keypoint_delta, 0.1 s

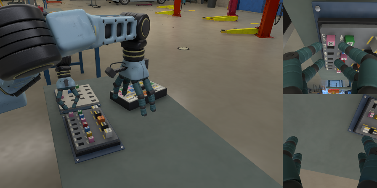R -18 325 589, 0 100 0, -68 0 73, 112, tips 19 -66 131, 19 66 131, -19 66 131, -19 -66 131. L -325 529 896, 18 89 -42, 91 2 42, 27, tips 18 22 131, 19 -21 131, -19 -17 130, -19 17 130. Base. Camera 599, 1 46 89, 100 -2 0

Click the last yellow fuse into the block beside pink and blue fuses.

R500500501500500499500500499 L473490553497501499505501502t500499500i500500500m500497501r500504501 B500500500
